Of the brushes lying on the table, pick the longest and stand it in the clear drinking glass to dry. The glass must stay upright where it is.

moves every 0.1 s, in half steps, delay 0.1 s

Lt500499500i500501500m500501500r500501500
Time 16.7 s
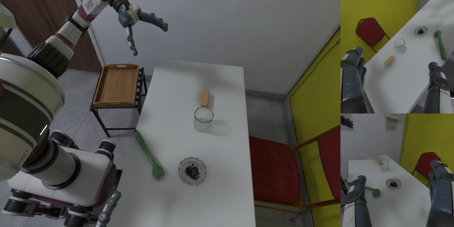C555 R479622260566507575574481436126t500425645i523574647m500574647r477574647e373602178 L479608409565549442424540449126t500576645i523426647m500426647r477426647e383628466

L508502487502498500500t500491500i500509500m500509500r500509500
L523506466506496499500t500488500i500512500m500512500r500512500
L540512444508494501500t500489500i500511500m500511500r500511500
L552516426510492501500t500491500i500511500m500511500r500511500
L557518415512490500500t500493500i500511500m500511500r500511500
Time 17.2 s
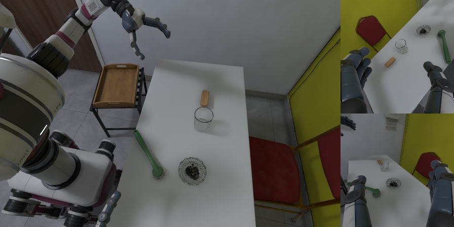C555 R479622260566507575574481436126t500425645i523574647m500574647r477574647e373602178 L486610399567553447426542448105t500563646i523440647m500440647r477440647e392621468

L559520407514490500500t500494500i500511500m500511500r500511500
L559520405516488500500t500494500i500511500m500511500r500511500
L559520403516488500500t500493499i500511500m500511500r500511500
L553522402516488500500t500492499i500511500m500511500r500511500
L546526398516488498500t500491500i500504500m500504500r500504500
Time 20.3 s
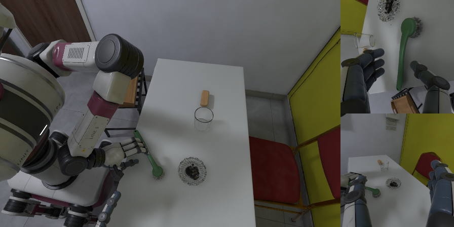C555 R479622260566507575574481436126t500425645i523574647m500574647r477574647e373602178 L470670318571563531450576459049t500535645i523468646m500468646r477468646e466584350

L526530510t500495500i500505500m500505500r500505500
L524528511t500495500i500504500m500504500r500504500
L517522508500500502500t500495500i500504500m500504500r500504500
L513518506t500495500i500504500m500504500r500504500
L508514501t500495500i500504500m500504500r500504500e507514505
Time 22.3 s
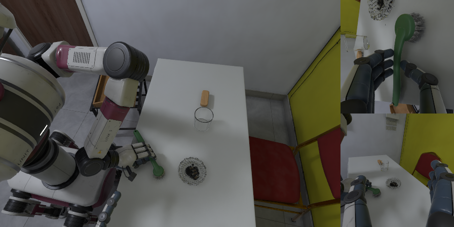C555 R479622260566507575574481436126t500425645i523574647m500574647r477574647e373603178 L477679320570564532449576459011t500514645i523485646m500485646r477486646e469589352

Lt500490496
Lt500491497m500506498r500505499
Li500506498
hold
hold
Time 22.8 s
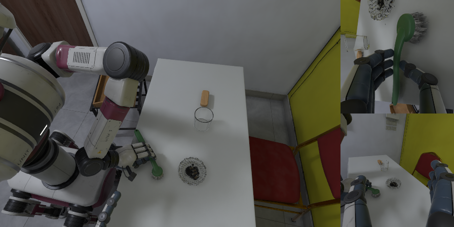C555 R479622260566507575574481436126t500425645i523574647m500574647r477574647e373602178 L477679320570564532449576459010t500512644i523485646m500485647r477486646e469589352

hold
hold
hold
hold
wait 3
L502482502496500499500
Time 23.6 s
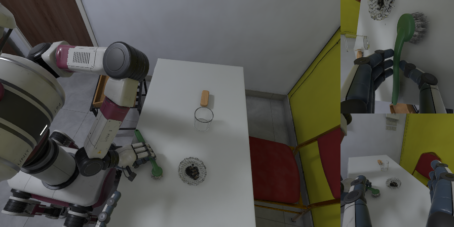C555 R479622260566507575574481436126t500425645i523574647m500574647r477574647e373602178 L477679320570564532449576459009t500512644i523485646m500485647r477486647e469589352

L507462503492500497500
L515438508486502498500t500493497m500507497r500506497
L526422512479502497500e501442577
L543414518475502495500e500440599
L554412523473502496500e494442612
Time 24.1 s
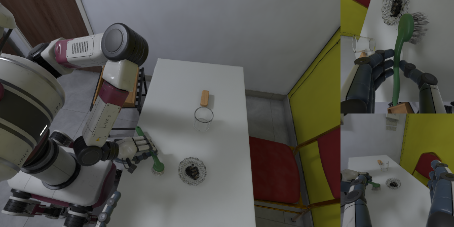C555 R479622260566507575574481436126t500425645i523574647m500574647r477574647e373602178 L481665322572566523450571450008t500512644i523486646m500486646r477487646e468577367

L564412523471504496500e487450623
L568414527471504494500e484466628
L573422530469504492500e480480628
L578428533467504493500e474492627
L584436536467504493500e474510627
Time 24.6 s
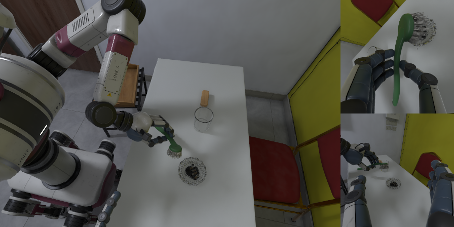C555 R479622260566507575574481436126t500425645i523574647m500574647r477574647e373603178 L499643329576565502452558434008t500512644i523486646m500486646r477487646e463569401

L587442540465504493500
L589452544463504493500
L591458546463504493500
L591464546463504493500
L589470546463504493500
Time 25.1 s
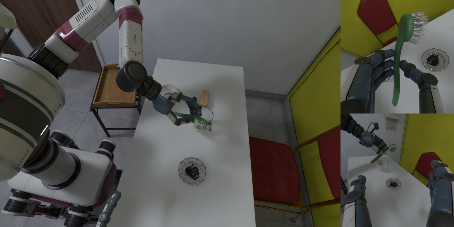C555 R479622260566507575574481436126t500425645i523574647m500574647r477574647e373603178 L522629339579558479452537420008t500512644i523486646m500486646r477487646e456578428

L581478543467504493500
L572484536471504494500
L557486528477504495500
L544492522481502497500
L533494516485502496500
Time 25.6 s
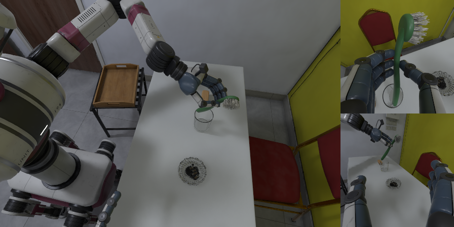C555 R479622260566507575574481436126t500425645i523574647m500574647r477574647e373603178 L540624349580546463450518415008t500512644i523486646m500486646r477487646e452587438

L524498513490500497500
L513498506
hold
hold
hold
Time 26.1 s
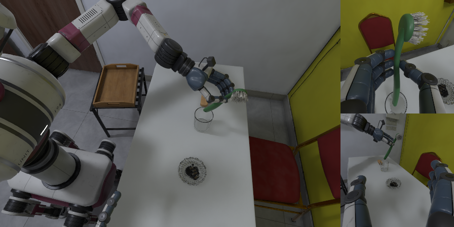C555 R479622260566507575574481436126t500425645i523574647m500574647r477574647e373603178 L544623351581543460451513414008t500512644i523486646m500486646r477487646e452588439

hold
hold
L498514500
L496530501
L492546503502502502500
L493552505504502501500
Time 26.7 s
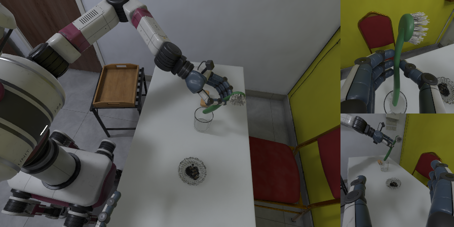C555 R479622260566507575574481436126t500425645i523574647m500574647r477574647e373603178 L544629351581543460450514414008t500512644i523486646m500486646r477487646e452591439

L493558505505500503500
L492558503
L492552503502500502500e505540505
L492544503504502501500e503538506
L494536503e502526502
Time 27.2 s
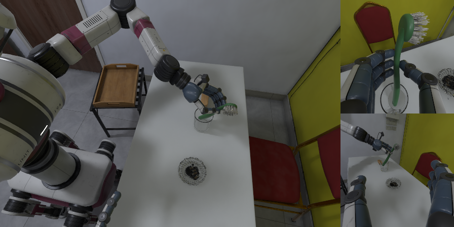C555 R479622260566507575574481436126t500425645i523574647m500574647r477574647e373603178 L542643352580546461449516415008t500512644i523486646m500486646r477487646e453599440

L496528501e501522504
L496522501e500520502
L496518503500500502500e500518502
L498510502
L498512500
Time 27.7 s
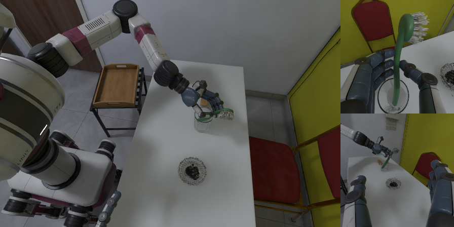C555 R479622260566507575574481436126t500425645i523574647m500574647r477574647e373602178 L541648352579547461449516416008t500512644i523486646m500486646r477487646e453604441

L500504500502500500500t500493498i500506498m500506498r500504499
hold
hold
hold
hold
L500500500t500496499i500502499m500503499r500503499
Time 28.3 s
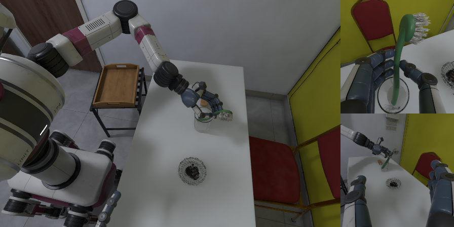C555 R479622260566507575574481436126t500425645i523574647m500574647r477574647e373602178 L541649352579548462449517416008t500513645i523487646m500486646r477487646e454604441

Lt500500499i500499500m500499500r500501500
Lt500501500i500498500m500498500r500498500
Lt500503500i500497500m500497500r500497500
Lt500504500i500496500m500496500r500496500
Lt500509500i500492500m500492500r500492500
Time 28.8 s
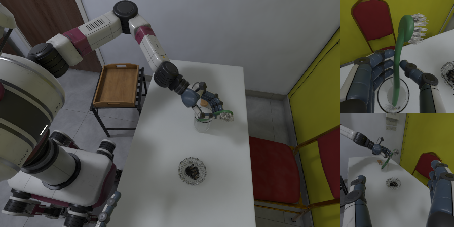C555 R479622260566507575574481436126t500425645i523574647m500574647r477574647e373602178 L541649352579548462449517416013t500515645i523484646m500484646r477485646e454604441

Lt500517500i500485500m500484500r500484500
Lt500519500i500484500m500483500r500483500
Li500488500m500489500
Lm500495500
Li500497500
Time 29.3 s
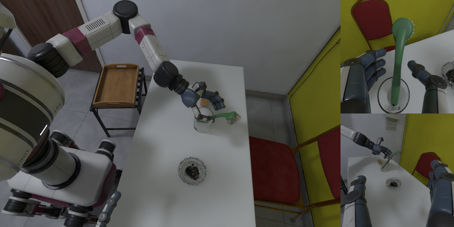C555 R479622260566507575574481436126t500425645i523574647m500574647r477574647e373602178 L541649352579548462449517416050t500534645i523467646m500466646r477467646e454604441

hold
hold
L496498501
L491494505m500499500
L481488509
L470480514
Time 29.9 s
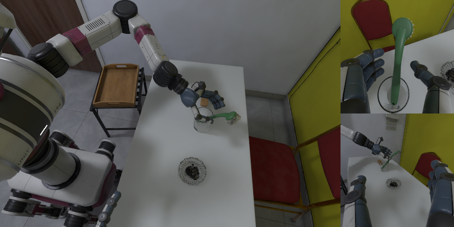C555 R479622260566507575574481436126t500425645i523574647m500574647r477574647e373602178 L539648353579548462449517416053t500536645i523465646m500466646r477465646e452604442

L458472520
L447464526
L440454531
L440448531
L443448528
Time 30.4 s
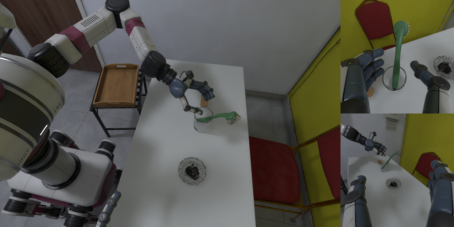C555 R479622260566507575574481436126t500425645i523574647m500574647r477574647e373602178 L526639359579547462449517416053t500536645i523465646m500465646r477465646e441602452

L453454523
L464464517
L479476511
L491490505
hold
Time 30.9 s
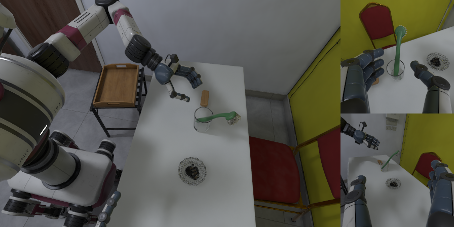C555 R479622260566507575574481436126t500425645i523574647m500574647r477574647e373602178 L517629364579547462449517416053t500536645i523465646m500465646r477465646e433602457

hold
hold
hold
hold
hold
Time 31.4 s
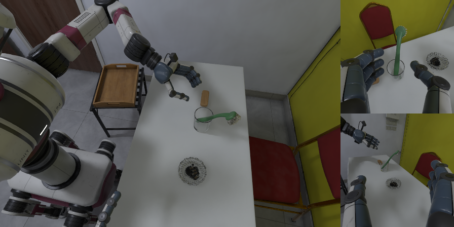C555 R479622260566507575574481436126t500425645i523574647m500574647r477574647e373602178 L517629364579548462449517416053t500536645i523465646m500465646r477465646e433602457

hold
hold
hold
hold
hold
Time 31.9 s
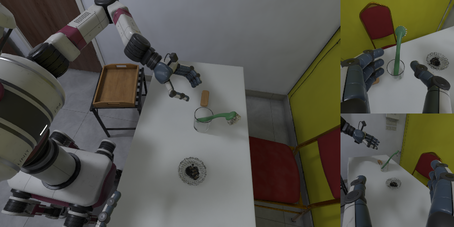C555 R479622260566507575574481436126t500425645i523574647m500574647r477574647e373602178 L517629364579548462449517416053t500536645i523465646m500465646r477465646e433602457

done
